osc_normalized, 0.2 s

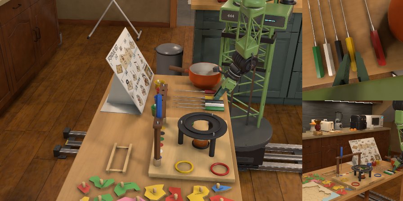R 613 -11 6, 14 -46 -88, -95 -30 0, 17. Base. Camera 2196 350 885, -80 -35 -49, -40 92 0

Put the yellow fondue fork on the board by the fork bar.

[0.002, 0.002, 0.059, 0.002, -0.008, -0.007, 0.99, 0.000, 0.000, 0.000]
